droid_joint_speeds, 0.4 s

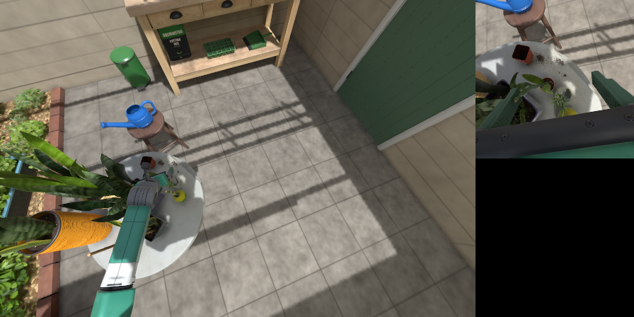R joints 77 -49 -77 89 -31 -43 151, 436 381 811, 57 26 -78, 42 -91 0, 110. Torso joints 319. Camera 256 3 1527, 36 2 -93, 5 -100 0

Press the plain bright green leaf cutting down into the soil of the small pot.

[0.02, -0.01, -0.01, -0.01, -0.01, 0.00, -0.01, 0.00, 0.000]
